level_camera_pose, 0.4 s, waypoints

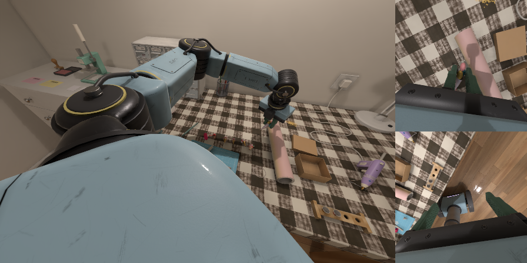R 467 263 -52, 0 100 0, 48 0 -88, 110. L 319 403 427, 21 97 16, 59 1 -81, 20. Camera 495, 0 73 68, 100 0 0
R617566237500600500548500412110 L580601357521597516559501419020

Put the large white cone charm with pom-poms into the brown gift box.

L606600325520596517562500422019
